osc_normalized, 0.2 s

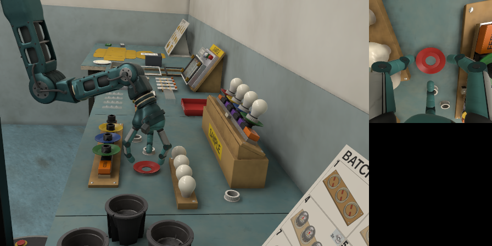R 477 -86 846, -1 0 -100, -88 48 0, 78, tips 0 -47 152, 41 24 152, -41 24 152. Base. Camera 598 -1069 1318, -2 94 -34, 100 5 7

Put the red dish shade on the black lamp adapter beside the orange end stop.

[0.005, 0.000, -0.046, 0.000, -0.001, 0.009, -0.06, 0.000, 0.000, 0.000, 0.000, 0.000, 0.000, 0.000, 0.000, 0.000, 0.000, 0.000, 0.000]
